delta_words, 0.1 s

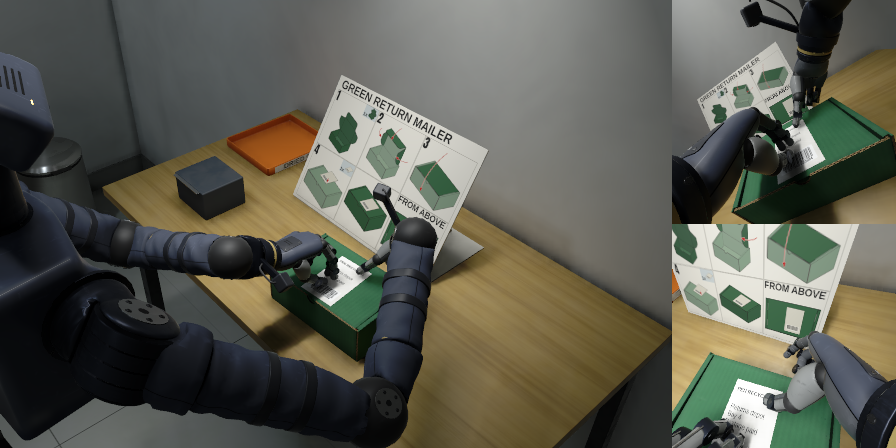R 85 884 1007, -56 79 25, 68 27 68, 45, tips 20 6 124, 15 88 126, 7 43 75, -10 40 66, -21 39 60. L -14 869 958, 40 90 20, -64 43 -64, 4, tips 16 -39 123, 24 -58 126, 7 -58 125, -10 -40 66, -22 -39 59. Base. Camera 963, 0 61 79, 100 -1 0

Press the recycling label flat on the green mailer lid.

R right 5 down 4 away 3 tipaway 0 close 15t497508500i500500500m500500500r500500500l500500500 L left 10 down 5 near 10 tipleft 1 open 15t497515504i499500500m500501501r500500500l500500500 B500500500
